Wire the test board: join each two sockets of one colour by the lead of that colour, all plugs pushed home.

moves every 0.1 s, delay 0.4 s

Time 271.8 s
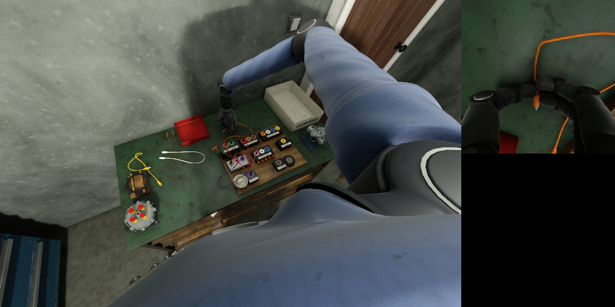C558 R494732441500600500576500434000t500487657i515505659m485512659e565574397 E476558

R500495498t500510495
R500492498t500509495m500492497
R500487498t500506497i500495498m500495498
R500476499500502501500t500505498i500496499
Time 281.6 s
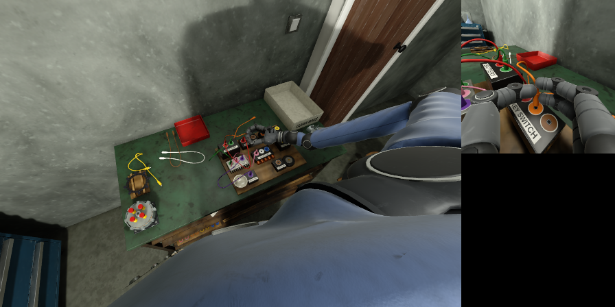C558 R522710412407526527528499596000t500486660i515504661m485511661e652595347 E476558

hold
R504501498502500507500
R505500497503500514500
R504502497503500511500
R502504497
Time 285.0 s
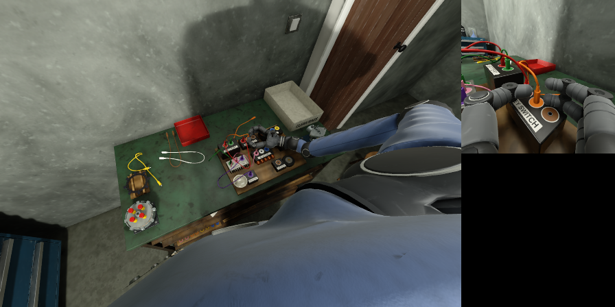C558 R525711410405511528528500596019t500479659i515520660m485520660e649605344 E476558

R505492524505494472500
R504499527505493471500
R503502528505491471500
R503504527504490471500
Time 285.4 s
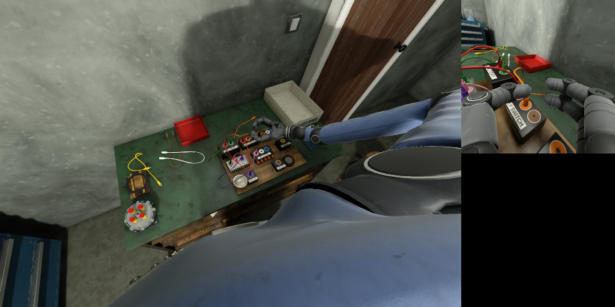C558 R531700415408529527525489596022t500477659i515521660m485521660e659589341 E476558

R502504526504489470500
R501505526503487469500
R501506528501486468500e456498546
R501507529500485468500e446500551
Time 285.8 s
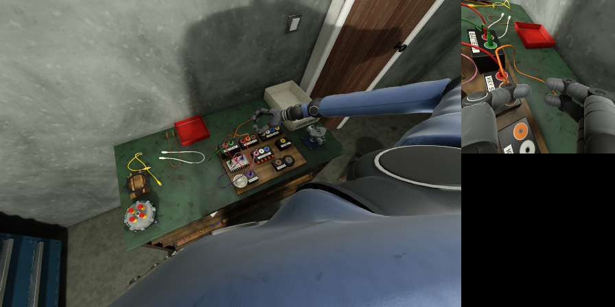C558 R533701427425562521505473596022t500477659i515521660m485521660e659578344 E476558

R500507530498484470500e437504552
R500509530497484472500e432509549
R501510534497484475500e428510545
R503511538497485478500e425515539
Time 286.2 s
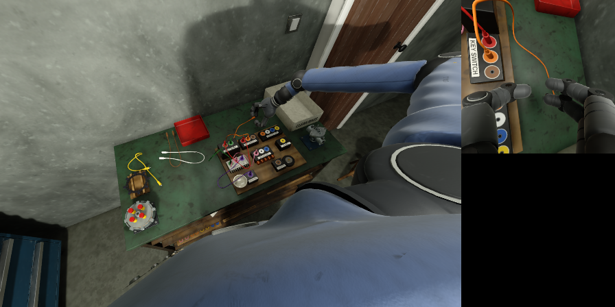C558 R535705439455588513473473593022t500477659i515521660m485521660e647577359 E476558

R503510537498489484500e434519529
R503510530499495492500
R503508519
R501502508501500498500
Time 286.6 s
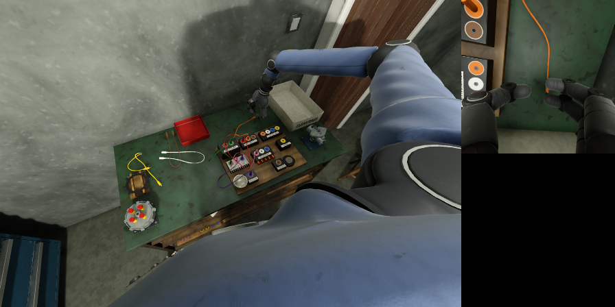C558 R538710454489599502444492583022t500477659i515521660m485521660e621579378 E476558

R499500500501500499500
hold
hold
hold
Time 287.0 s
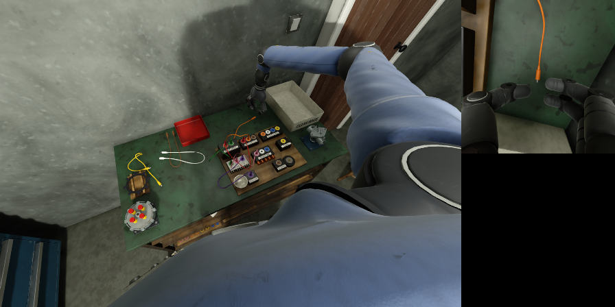C558 R541714465499600499438500578022t500477659i515521660m485521660e603584385 E476558

hold
R500498499
hold
hold
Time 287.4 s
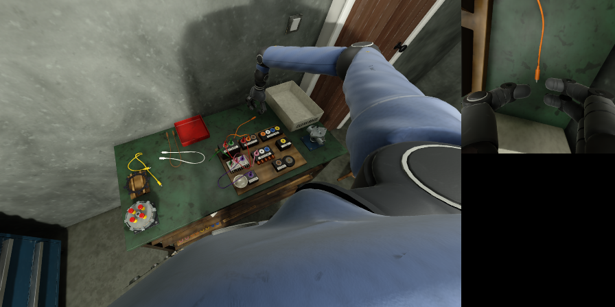C558 R540714466500600500438500578022t500477659i515521660m485521660e602584386 E476558

R500498498
hold
hold
hold
R495508494500501500500
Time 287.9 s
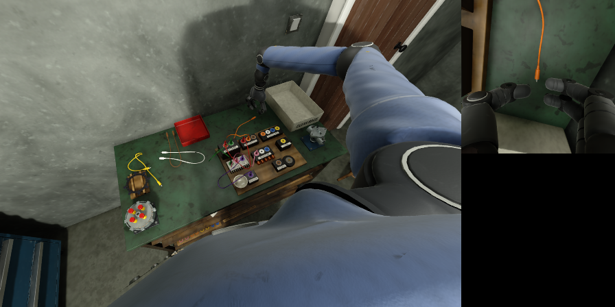C558 R540714466500600500438500578022t500477659i515521660m485521660e602584386 E476558

R490518490500502500500
R489526488
R490528489500501500500
R493525493
R498519497
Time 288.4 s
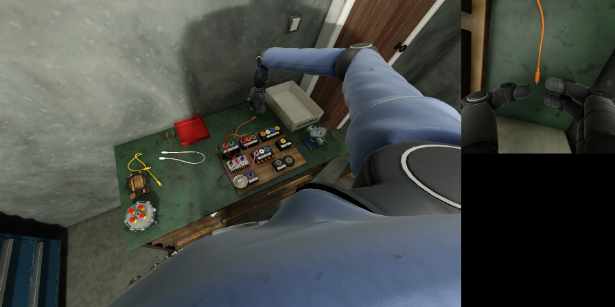C558 R539717464500600500438500579022t500477659i515521660m485521660e602585386 E476558

R499513498
R499508498
R500502499
Re494501502
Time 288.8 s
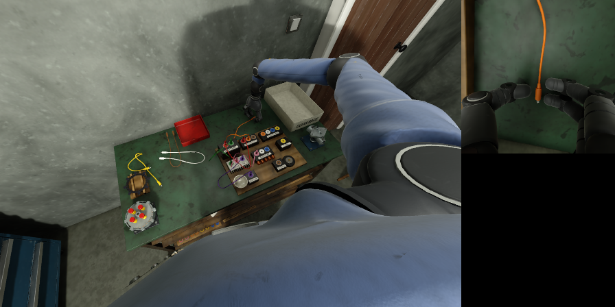C558 R536729461500600499440500580022t500477659i515521660m485521660e597592385 E476558

hold
hold
Rt500501501m500501501
Ri500501501
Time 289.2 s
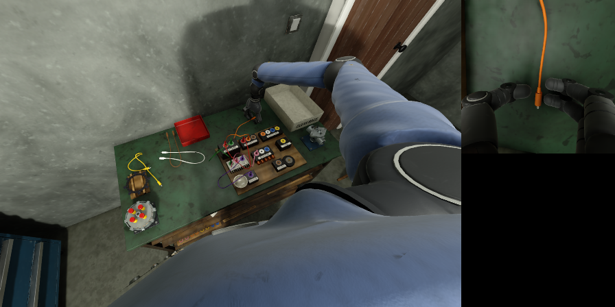C558 R536732461500600500440500580022t500477658i515521660m485521660e596595385 E476558

hold
R499499499
R498498499t500503500i500497500m500497500
R498500499t500504498i500497499m500497499
R499502499t500508496i500493497m500493497
R500502498t500511495i500491496m500491496
Rt500509496i500492497m500492497
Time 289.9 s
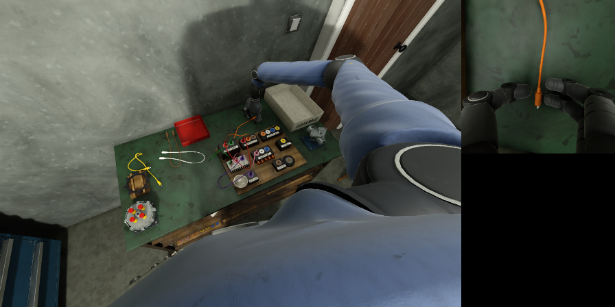C558 R536732461500600500440500580021t500477659i515521660m485521660e595594386 E476558

Rt500506497i500494498m500494498
Rt500506498i500495499m500494499
Rt500506498i500495499
Rt500507498i500495499m500493499
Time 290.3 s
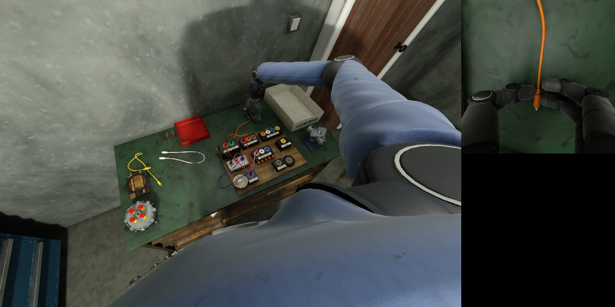C558 R535733461500600500440500580005t500487655i515514657m485514657e595594385 E476558

Rt500507497i500495499m500492498
Rt500508497
Rt500508496i500495498m500491497
Ri500494498
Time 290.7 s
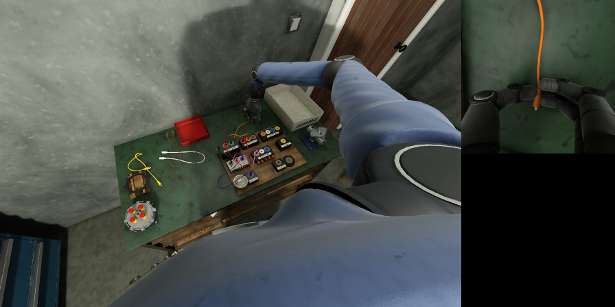C558 R535733461500600500439500580002t500488655i515511657m485513657e595594385 E476558

R501499498
R501497498t500509495m500490497
R501494498
R501490498t500508496i500496498m500491497
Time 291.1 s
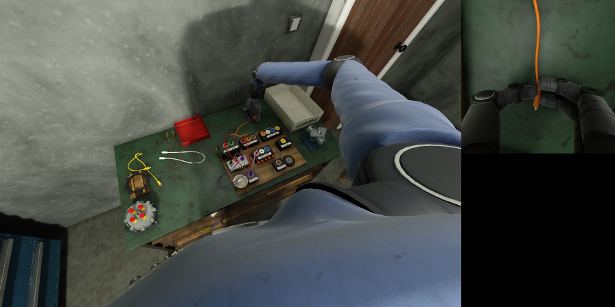C558 R535733462500600500439500580000t500489656i515509658m485513658e595594386 E476558

R500483498t500505498i500498500m500494499
R499474498500501500500t500504499i500499500m500495499
R500465497502504503500
R501457497506509509500m500494498e543482487
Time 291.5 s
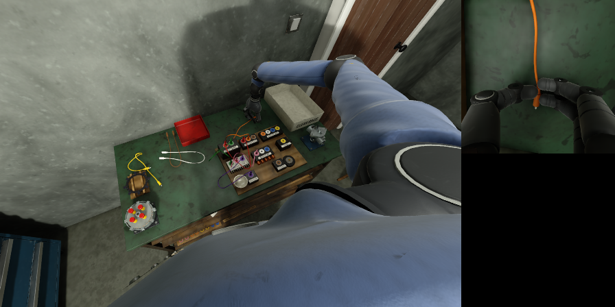C558 R536732461500600500440500580000t500488657i515508658m485512659e596594385 E476558

R503456495509512514500t500506496i500497498m500493497
R504461493510512519500t500507496i500496498m500492497
R504468493511511521500t500509495i500495497m500491496
R503470493512510523500t500510494i500494497m500490495
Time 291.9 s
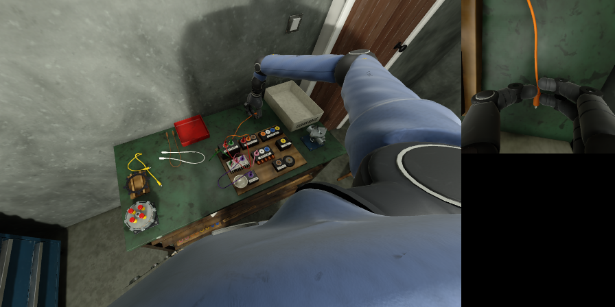C558 R536720461496600503443496582000t500488658i515509659m485513660e603589384 E476558

R502470492512511527500t500511493i500494496
R504469491512512530500t500512493i500493496m500489494
R505469489512511531500
R505470487510510532500
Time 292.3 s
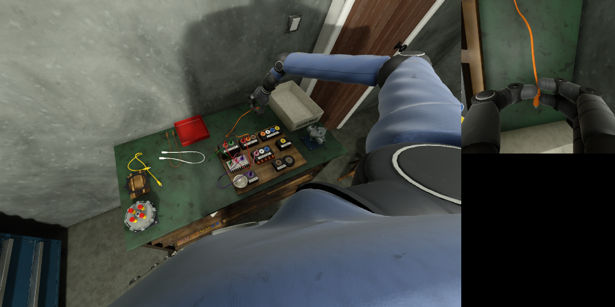C558 R536704459472594521463469588000t500488658i515508659m485512660e629583371 E476558

R506472485508510533500m500488494
R508474479507509534500e522498472
R510477472504508533500e516502477
R513483461497509530500e515502477
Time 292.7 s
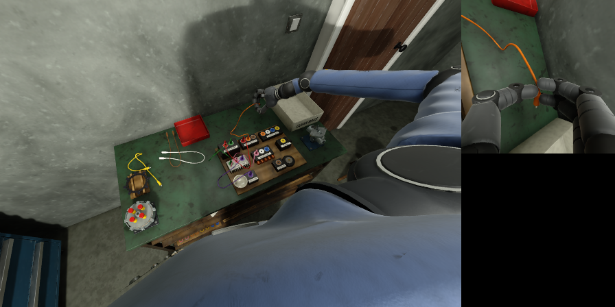C558 R537691456443570542497447585000t500489659i515507659m485512660e653581351 E476558

R515493450490508526500e514499479
R515503447486507522500e511498483
R514515449484507518500e508500487
R510533464485506514500
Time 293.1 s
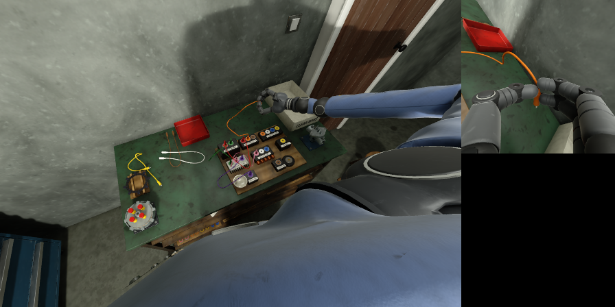C558 R540679447425536555535451580000t500489659i515507659m485512660e664579338 E476558

R506549480487504511500
R502551491491502507500
R500543496496501503500t500509495i500496498m500491496
R500531497499501501500t500508495i500497498
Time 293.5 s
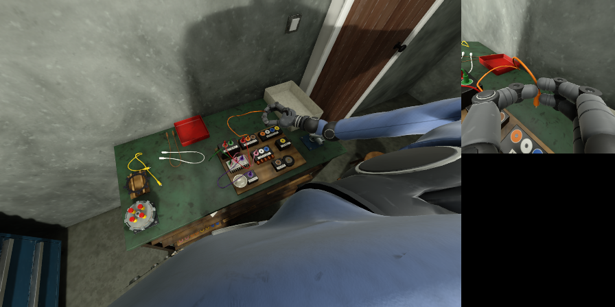C558 R546683426423526558555483582000t500489659i515507658m485512660e670576330 E476558

R500519497t500506496i500497499m500493497
R499509497i500498499
hold
Rm500493497
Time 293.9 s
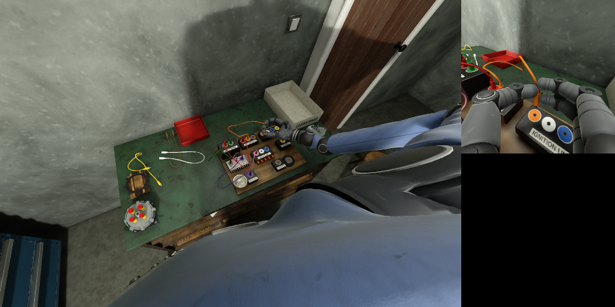C558 R547704422422526557558497581000t500489659i515507659m485512660e665590331 E476558

hold
hold
hold
hold
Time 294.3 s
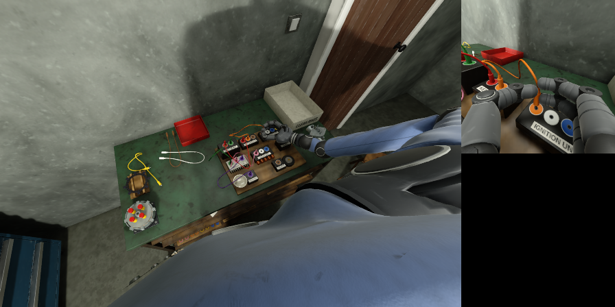C558 R547708422422526557559497581000t500488659i515508659m485512660e663595331 E476558

hold
hold
R499498499
hold
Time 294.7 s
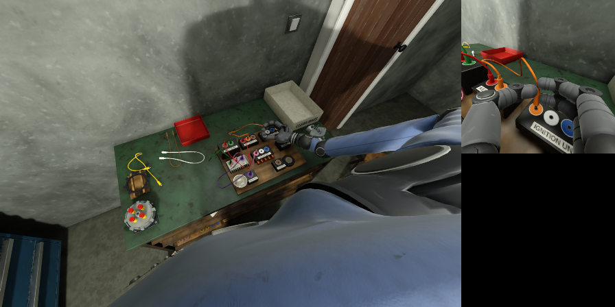C558 R547708422422526557559497581000t500488659i515508659m485512660e663595331 E476558

hold
hold
hold
hold
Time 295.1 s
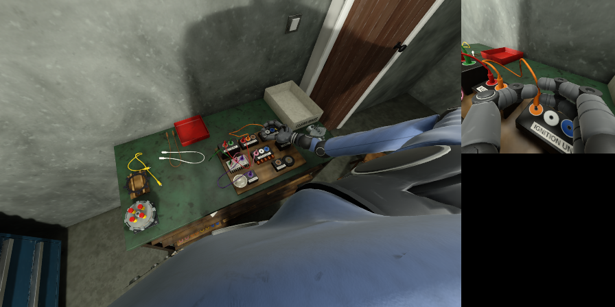C558 R547708423422526557559497581000t500488659i515508659m485512660e663595331 E476558

hold
hold
R498502500
R497505502499500501500
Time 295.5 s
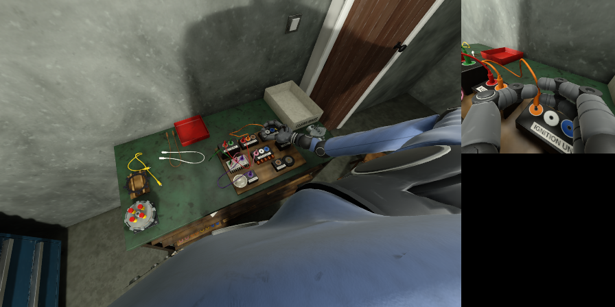C558 R547708422422526557559497581000t500488659i515508659m485512660e663595331 E476558

R497505502
R499504500
R499502499
R499501500e496502505
R498501500e496503504
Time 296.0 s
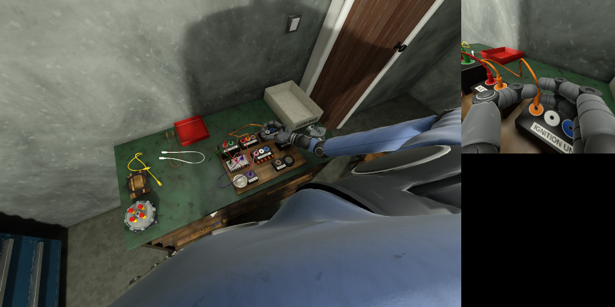C558 R546709423422526557559498581000t500488659i515508659m485512660e662596332 E476558

hold
R500501497t500507496i500496498m500492497
R502501496t500508495i500495497m500491496
R503501495t500509494m500490496
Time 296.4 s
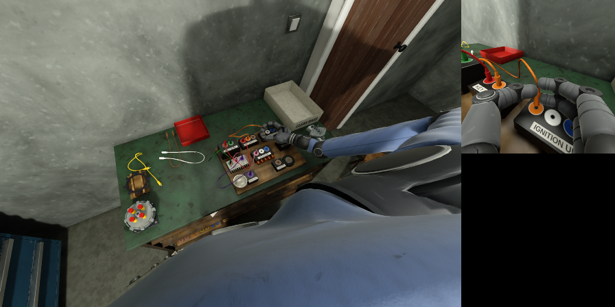C558 R546711424422526557559499581000t500488659i515508659m485512660e661597333 E476558

R504501495t500511493i500494496m500489495
Rt500510494i500495497m500490495
Rt500508495i500497498m500492496
Rt500506496i500499499m500494497
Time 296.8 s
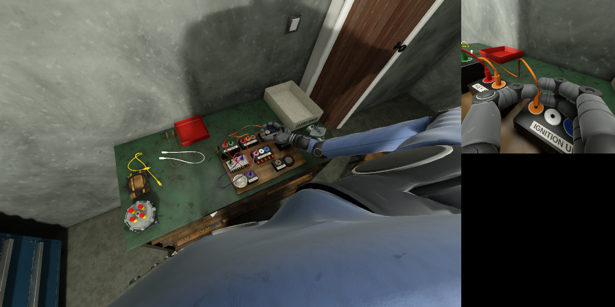C558 R546712424422526557559498581000t500488659i515508659m485512660e661598333 E476558

Rt500504498i500500501m500495498
hold
hold
hold
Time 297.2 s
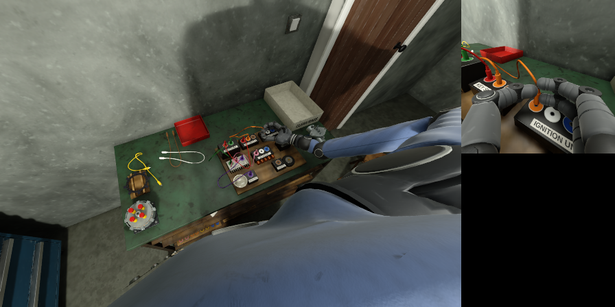C558 R547712423422525557559499581000t500488659i515507658m485512661e662598332 E476558

Rt500506496i500498498m500494497
hold
hold
Rt500507496i500497499m500493497
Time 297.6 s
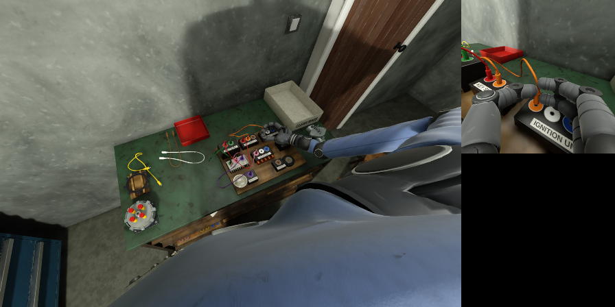C558 R547712423422525557559499581000t500488660i515508660m485512661e662598332 E476558

hold
Rt500508495i500496498m500492496
R500500497502500501500
R500500496505500503500t500509495i500496498m500491496
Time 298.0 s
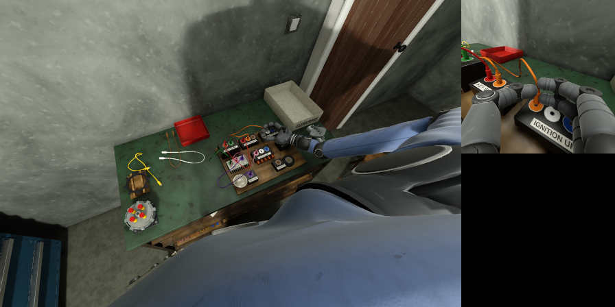C558 R547712423422525557559499581000t500488660i515508659m485512661e662598332 E476558

R500500496506500503500t500509494m500491495
R500502497504500502500t500510494i500495498
R500504498i500495497m500490495
R500507497t500511493
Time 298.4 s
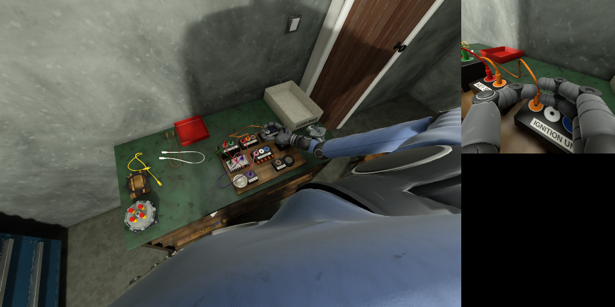C558 R547712423422524557559498581000t500488660i515507659m485512661e661598332 E476558

R500509497
R500510497i500494497m500489495
R500511497t500512492m500488494
R500507498
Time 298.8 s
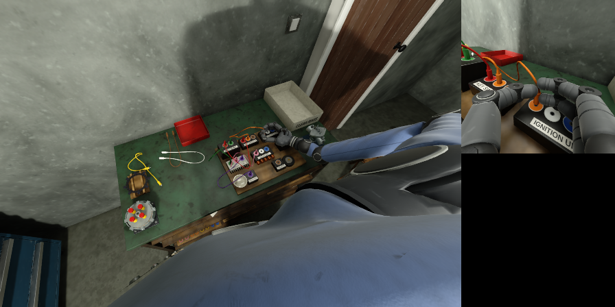C558 R548712423421518559559495581000t500488660i515507659m485512661e660602332 E476558

Rt500513492i500493496
hold
Rt500513491m500487493
hold
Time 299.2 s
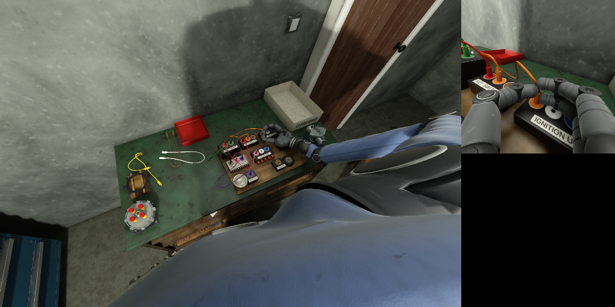C558 R548714423421518559559495581000t500488659i515507659m485512661e659604332 E476558

Rt500514490i500492495m500486492
R500505498
R499502498
R499500498t500514491i500493496m500487493
R499499499t500505495i500500499m500494496
Rt500494499i500510501m500504498
Rt500490501i500513502m500508500
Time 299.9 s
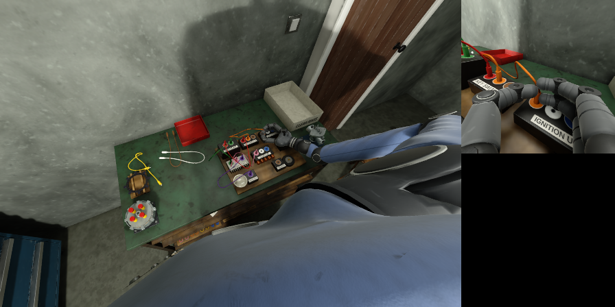C558 R548714423421518559559495581000t500488659i515506658m485512661e659604332 E476558

R499500498t500490501i500513502m500509500
Rt500493500i500507501
Rt500498499m500502500
hold
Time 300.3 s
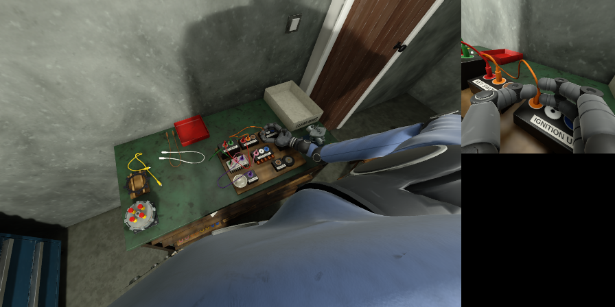C558 R548713423421519559559496581004t500486658i515511659m485513659e660603331 E476558

Rt500501500
hold
hold
hold
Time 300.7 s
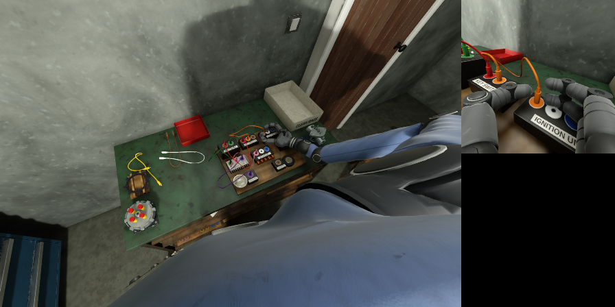C558 R547714422421518559559496581020t500478658i515520660m485521660e659603331 E476558

hold
hold
R504485494t500498500i500501500m500501500
R508470490501500498500
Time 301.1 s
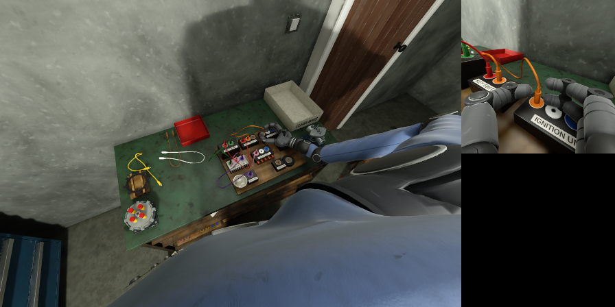C558 R547714422421518559559496581019t500478659i515520660m485520660e659603331 E476558

R504455490503499491500t500499500
R495445491506496483500
R482443493507494476500
R471447494507492472500
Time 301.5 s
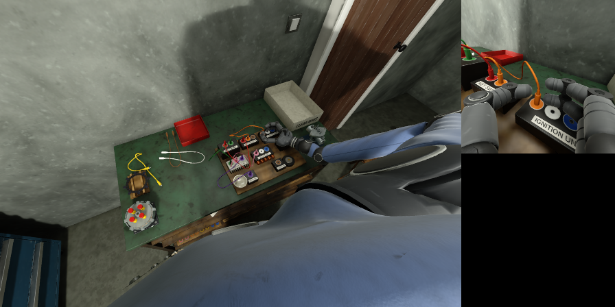C558 R549710421421519559559495581021t500478659i515521660m485521660e661601330 E476558

R460456493507488470500
R454467493506486469500
R453477493505485470500
R453484493505483471500e482510527
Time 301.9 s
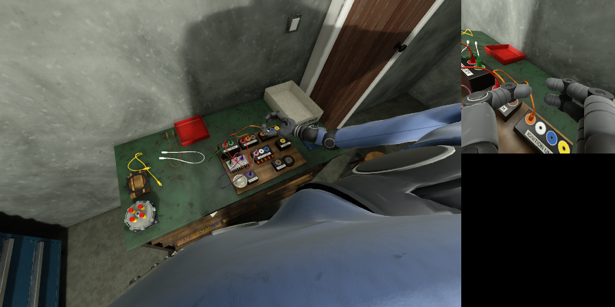C558 R544688418426535557550472582022t500477659i515521660m485521660e670578328 E476558

R455490494504482472500e473517537
R451492493503479471500e462524547
R451494493503478472500e451525554
R456497494502479475500
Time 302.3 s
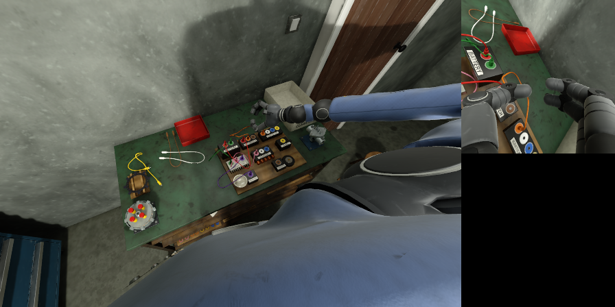C558 R526676415437561548514448584022t500477659i515521660m485521660e670571332 E476558

R459498494500480478500
R461498494499480479500
R460498493499478480500
R460499493498477481500
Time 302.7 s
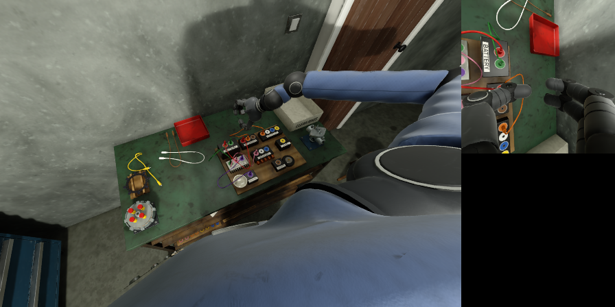C558 R509674412450578537473445579022t500477659i515521660m485521660e655580350 E476558

R459499493497476482500e426498544
R457499493497474482500e423494541
R456499493497473483500e423493535
R456500492496473486500e426492528
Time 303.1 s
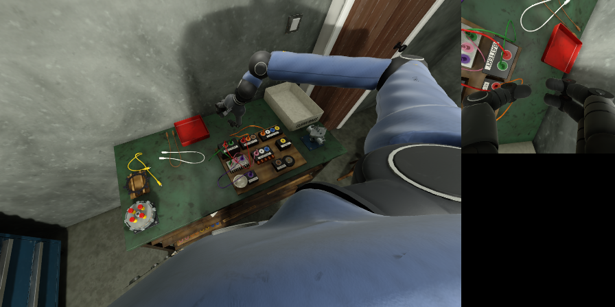C558 R492673409468592523430461560022t500477659i515521660m485521660e629586371 E476558

R455500492496472487500e427480525
R454500492496469488500e426471522
R448498491496466490500e422466518
R446498490497465494500e427458513
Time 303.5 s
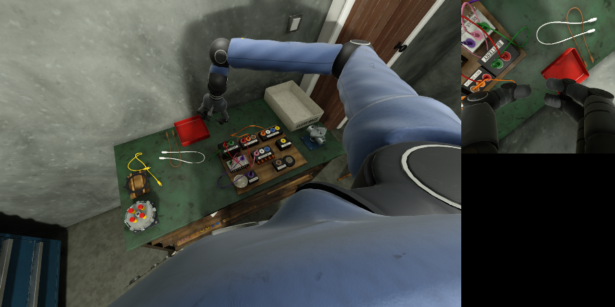C558 R475673407486598510405484526022t500477659i515521660m485521660e598584388 E476558

R445497490499464498500e432446508
R447498491500465500500e436447502
R446499491500465501500e437458497
R446504491500466501500e441480493
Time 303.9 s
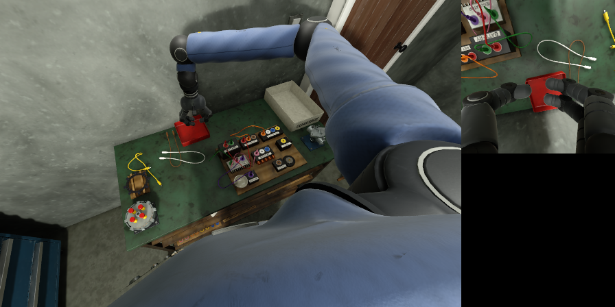C558 R457674404498600501401499484022t500477659i515521660m485521660e564572398 E476558

R447511491501467501500e444498490
R451523491501468501500
R454531492500469501500
R461542492500472500500e454530485
